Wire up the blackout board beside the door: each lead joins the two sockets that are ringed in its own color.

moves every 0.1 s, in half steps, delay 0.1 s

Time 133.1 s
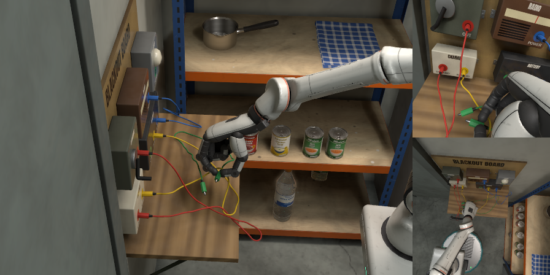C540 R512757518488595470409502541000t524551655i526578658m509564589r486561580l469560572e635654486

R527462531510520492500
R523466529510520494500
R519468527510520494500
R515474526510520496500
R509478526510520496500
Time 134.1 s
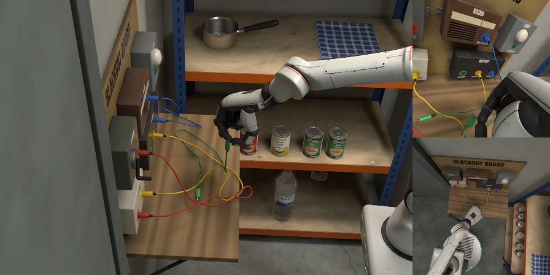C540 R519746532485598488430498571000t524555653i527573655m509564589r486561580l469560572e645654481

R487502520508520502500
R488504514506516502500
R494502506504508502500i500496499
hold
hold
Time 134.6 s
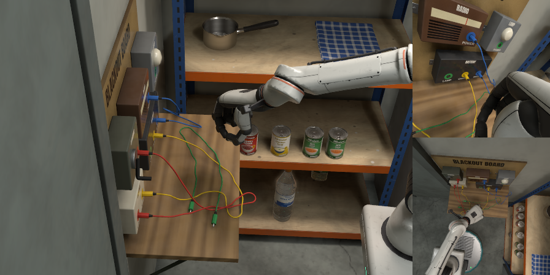C540 R516746536482598495440493580000t525556653i527573655m509564589r486561580l469560572e643654482

R502498498498496500500t500502500i500497499m500501499r499501498l500500499
R502498498496490498500t500501500i500500499m500500501r499500500l501500500
R504500492496484498500t500494500i499508500m500497505r500499502l501497504
R506506486496480498500t500488502i498515501m500498509r501497509l500498507
R509512478494478498500t500489501i498515501m499499514r501495510l500498507
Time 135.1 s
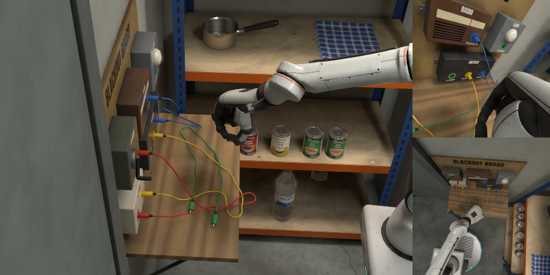C540 R516747535484598491433496574000t525553654i526578656m509562592r486560581l469558574e643654482

R507516472492478498500r500498510
R507522466492478498500m500500507r500499506l501500503
R507526462492478498500l501500502
R507530458492476500500r500500502l501500502
R505532454490476500500l500500502
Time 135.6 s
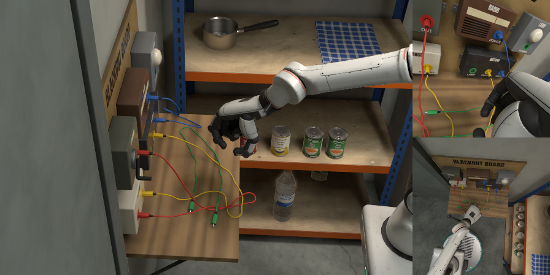C540 R518753525490598483419502558011t524544655i525591657m509561605r486557593l469557581e643654482

R504536450490476500500l500499502
R500538448490478500500
R498540446488478502500l501499501
R496538448488478504500l501499501
R493536452488480504500
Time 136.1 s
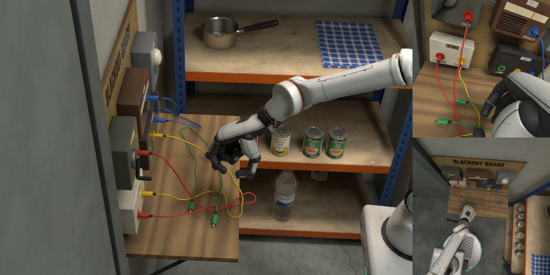C540 R518763511495596473408506538011t524544655i525591657m509561605r486557594l470556584e638654484

R491536452488480506500
R489536456488482506500
R487534464490484508500
R487528472492486510500
R487526478492488510500
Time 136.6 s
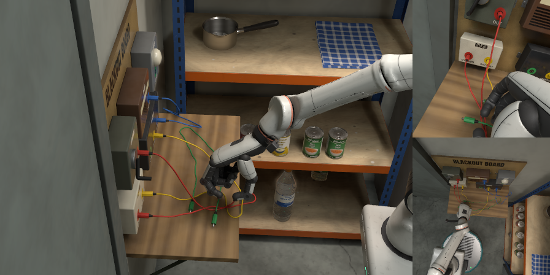C540 R515772499495593464402503521011t524544655i525591657m509561605r486557594l470555584e629655488

R490520486492492508500
R492514494494494504500
R496508496
R500502498498500502500
hold
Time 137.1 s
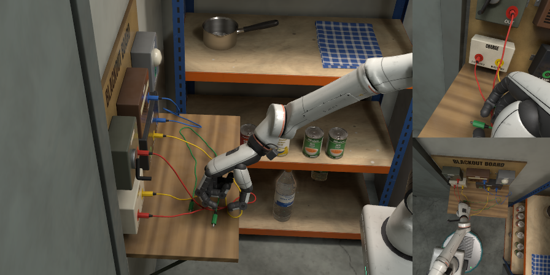C540 R512776496494592460401500514011t524544655i525591657m509561605r486557594l470555584e624656490

hold
R498508504500496500500
R492520506500492500500
R486530504500492500500
R482532501500492500500
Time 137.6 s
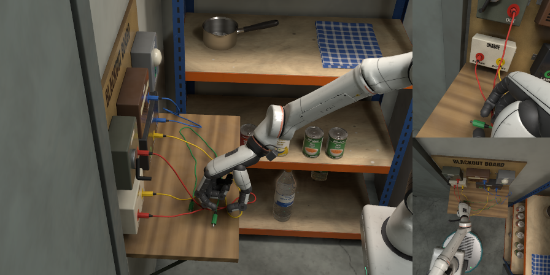C540 R511779497495591460401499511011t524544655i525591657m509561605r486557594l470555584e619657493

R482530503500494500500
R484526506500496502500i500499500
R490520506
R496514506
R500506504500500500500i500499500
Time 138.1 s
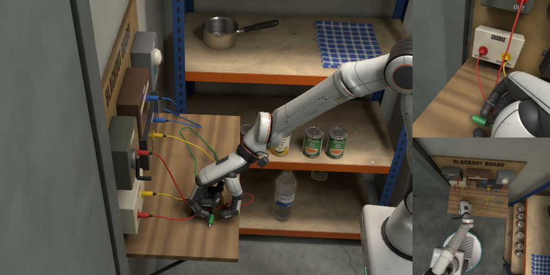C540 R507787498497591459400499506011t524544655i525590657m509561605r486557594l470555584e611660496

hold
Ri500498499
R502500500
hold
hold
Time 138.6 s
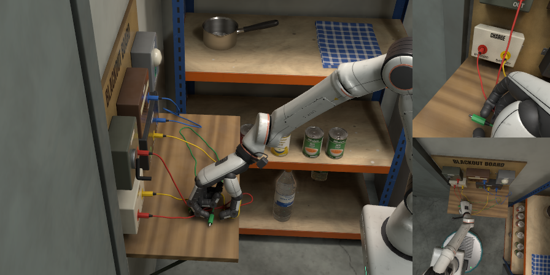C540 R506788498497591459400499506011t524544655i525589656m509561605r486557594l470555584e610661497

Ri500499500
hold
R500498500500502500500
R498498502500504500500
R494500502500506500500
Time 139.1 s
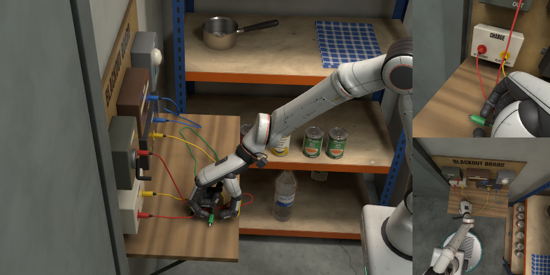C540 R506787499496591460400499507010t524544655i525589656m509561605r486557594l470555584e610661496

R492500502500506500500
R494498502500504500500
R498498502500502500500
R500498500500502500500
Ri500501500
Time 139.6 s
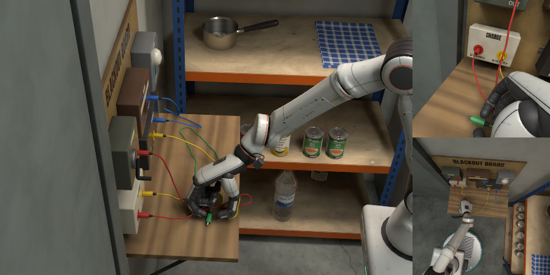C540 R504787499495591459401499511010t524544655i525589656m509561605r486557594l470555584e610661496

hold
hold
hold
R500500502
R496500504500502500500
R494498504
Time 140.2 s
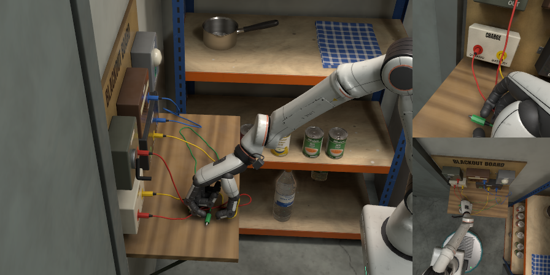C540 R504788499495591460401499512011t524544655i525590656m509562605r486557594l470555584e610661496

R494498502500502500500
R496500502
Ri499500501
R500498500
hold
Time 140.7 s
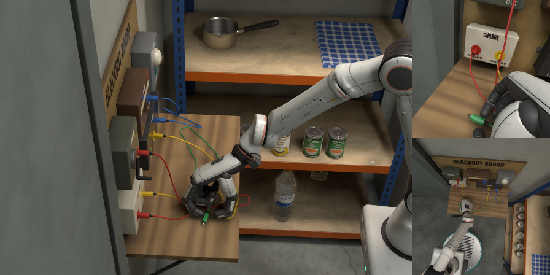C540 R503788500494591460401499513011t524544655i525590657m509562605r486557594l470555584e609661497

hold
Ri500499499
R502498500500502500500t500503500i501496499
R502498500500510500500t500505500i501494499
R504498500500516500500
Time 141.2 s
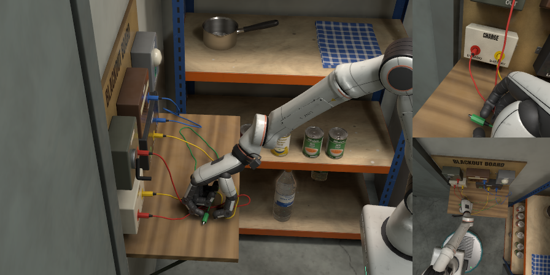C540 R502787500493591460401499516007t525546655i525586656m509562605r486557594l470555584e610661496

R504500500500512500500t500503500i500495500
Rt500502500i500495500
R500504500t500502500
R502506500t500503500i501495500
R502506500t500504500i500499500
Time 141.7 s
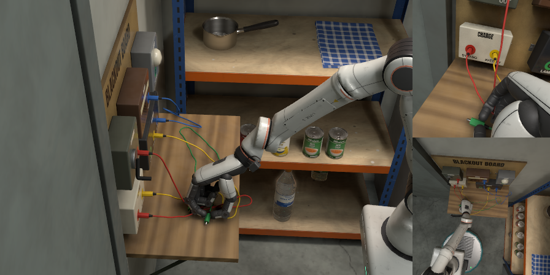C540 R502788500491591460402499521000t525550655i526580657m509561605r486557594l470555584e610660495

R502504500t500500499
Rt500502499i500497499m500500499r500500498l500500499
Rt500503498i501495498m500500496r500500496l500501497
Rm500500495r500500496l501500496
Rm500500495r500500496l501501496
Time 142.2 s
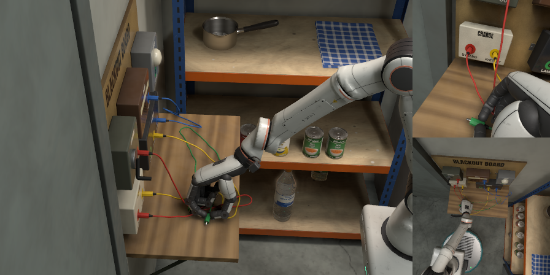C540 R502788500491591460402499521000t525551654i526579656m509562601r486557591l470556582e610661495

Rt500504499m500500495r500500496l501501496
Rt500505499i500495498m500500496r500500496
Rt500505498i501494498m500500496r500501496l500501497
R504494502t500506498m500500496r500501496l500501497
R504484506m500500496r499501496l500501497
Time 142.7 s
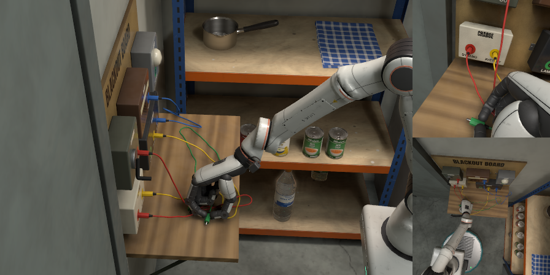C540 R503788500491591460402499521000t524551655i526579657m509562594r486557584l470558576e610660495

R502474510496508496500i501494497m500501496r499501496l500501497
R498470512492514492500
R494474512490514492500t501507497i501493497m500502498r500502498l500501498
R490476512492514490500
R490480512496512488500
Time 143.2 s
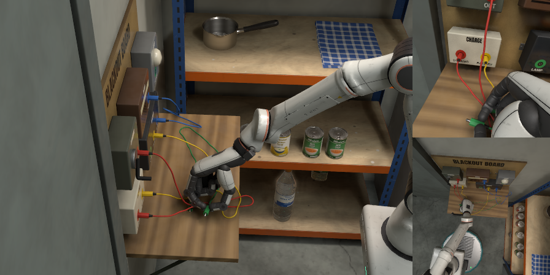C540 R501782503492589455405508531000t524551655i526579657m509564590r486559580l469559573e613659495

R488478514498512490500m500500499r499502499
R486480514498514490500
R486482514500514490500
R486482514502514490500
R486482516502516490500
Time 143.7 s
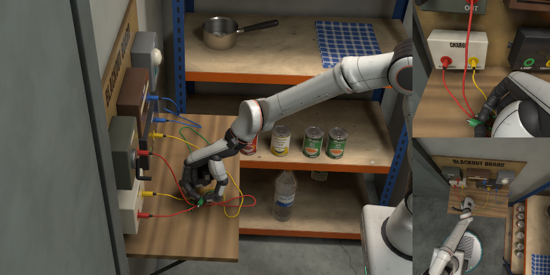C540 R497777506496589455411517543000t524551655i526579657m509564589r485561580l469559572e612659494

R483482518502516492500
R483484518504518492500
R483484518506518492500
R486484516506518494500
R483484518506520494500
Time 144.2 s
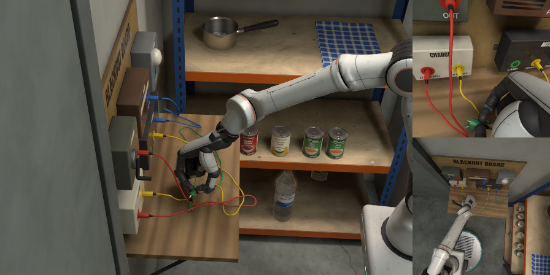C540 R493773511495591459421522558000t524551655i526579657m509564589r485561580l469559572e611660493

R483486520506520494500
R483488520506520494500
R483488521508522496500
R483488523510524496500
R483488523510526498500
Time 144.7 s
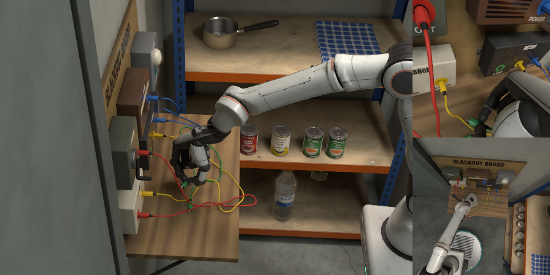C540 R487770518491594466436521574000t524551655i526579657m509564589r485561580l469559572e608661492

R485490524510526498500
R485490526512526500500
R485492528512526502500
R485494530512526502500
R485496530514528504500
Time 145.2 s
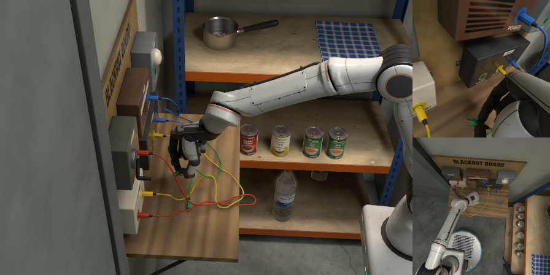C540 R482768527483596480459512591000t524551655i526579657m509564589r485561580l469559572e604662491

R485498530514528506500
R489500532514526508500
R489502534514526508500
R489504534516526510500
R491506534516524514500
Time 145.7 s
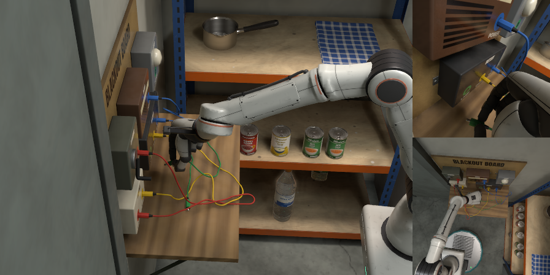C540 R477768536472596496481499598000t524551655i526579657m509564589r485561580l469559572e599665490

R495510534514524516500
R495512534514522516500
R493512530514520516500
R493512526512516516500
R495508518510512514500
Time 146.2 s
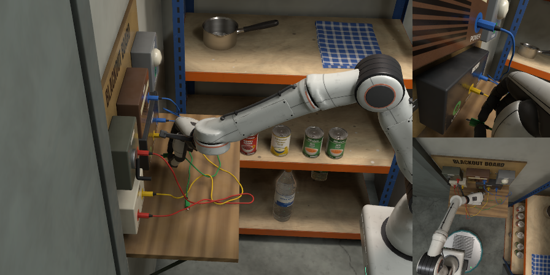C540 R474771546459590513501486599000t524551655i526579657m509564589r485561580l469559572e593668490

R496506512508510512500
Rt501506497i501494497
R502500502502502502500t500504498i500496498m500500501
Ri500497498m500499503r500500502l501499502
Rm500499504r500499503l501499503
